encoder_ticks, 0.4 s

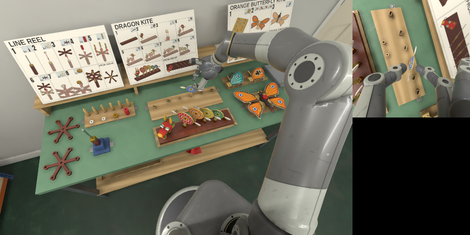R joints -24 41 21 84 0 55 -25, 516 503 155, -13 42 -90, 78 61 17, 20, tips 0 -23 176, 30 118 162, 0 21 178, -30 125 157. Torso joints 729. Base. Head 40 59. Camera -8 200 782, 39 33 -86, 64 -77 0
1778,2515,2290,3008,2043,2676,1767,20,0,-23,176,30,118,162,0,21,178,-30,125,157,729,0,0,2048,2500,2721

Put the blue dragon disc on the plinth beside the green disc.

1764,2547,2273,3002,2116,2627,1891,21,0,-23,176,30,124,156,0,21,178,-30,125,157,729,0,0,2048,2499,2721
